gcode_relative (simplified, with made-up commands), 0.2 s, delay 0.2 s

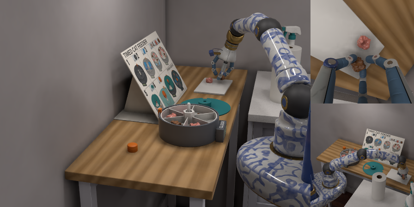R 624 -385 45, 35 2 -94, 54 -82 19, 28, tips 0 -23 147, 15 9 145, -21 15 147. Base. Camera -459 1245 641, 63 -69 -36, -74 -67 -2

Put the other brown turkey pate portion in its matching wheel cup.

G91 G1 X-16.0 Y22.8 Z-6.3 A0.0 B0.0 C0.0 S13.7
M100 (thumb) 0.0 -2.9 0.6
M100 (middle) -2.7 2.4 1.3
